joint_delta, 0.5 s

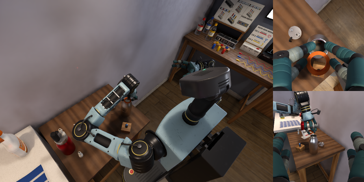R joints -6 27 54 124 -53 100 -134, 323 -305 332, 36 93 -7, 93 -36 4, 112, tips 19 -66 131, 19 66 131, -19 66 131, -19 -66 131. L joints 69 29 -62 122 69 -102 136, 411 30 206, 25 -18 -95, -59 -80 0, 14, tips 19 17 129, 19 -12 128, -19 -29 131, -19 29 131. Torso joints 742. Base. Camera 1 401 951, 43 -46 -77, -63 -77 11

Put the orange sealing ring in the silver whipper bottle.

R500500501501501500501500 L568439419356562510470499t500500500i500500499m500514497r500486497 B500500500
